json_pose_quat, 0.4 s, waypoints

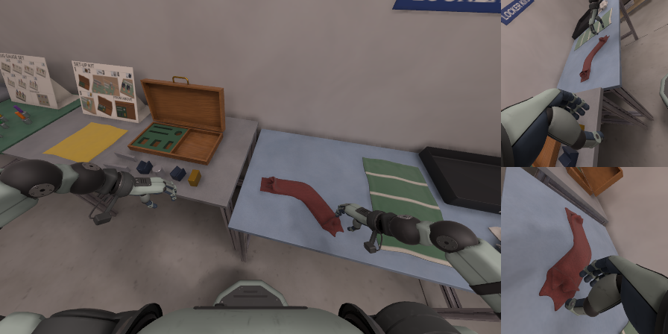R 368 -341 874, 4 1 -100, 92 40 4, 43, tips 12 12 105, 18 66 105, 3 67 106, -11 67 102. L 383 272 997, 0 -1 -100, -50 86 -1, 42, tips 13 -12 104, 18 -67 105, 3 -67 106, -11 -67 102. Base. Head 0 50. Camera 129 0 1468, 64 0 -77, 0 -100 0
{"right": {"position": [0.368, -0.341, 0.874], "rotation": [0.013, 0.548, 0.836, 0.013], "gripper": 0.043, "thumb": [0.012, 0.012, 0.105], "index": [0.018, 0.066, 0.105], "middle": [0.003, 0.067, 0.106], "ring": [-0.011, 0.067, 0.102]}, "left": {"position": [0.383, 0.272, 0.997], "rotation": [0.002, 0.261, -0.965, 0.006], "gripper": 0.042, "thumb": [0.013, -0.012, 0.104], "index": [0.018, -0.067, 0.105], "middle": [0.003, -0.067, 0.106], "ring": [-0.011, -0.067, 0.102]}, "base": [0.000, 0.000, 0.000], "head": [0.000, 0.872]}

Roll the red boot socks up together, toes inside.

{"right": {"position": [0.374, -0.337, 0.861], "gripper": 0.045, "thumb": [0.012, 0.011, 0.104], "index": [0.018, 0.068, 0.105], "middle": [0.003, 0.069, 0.106], "ring": [-0.011, 0.069, 0.102]}, "left": {"rotation": [0.002, 0.260, -0.966, 0.006], "thumb": [0.012, -0.012, 0.104], "middle": [0.003, -0.067, 0.105]}}
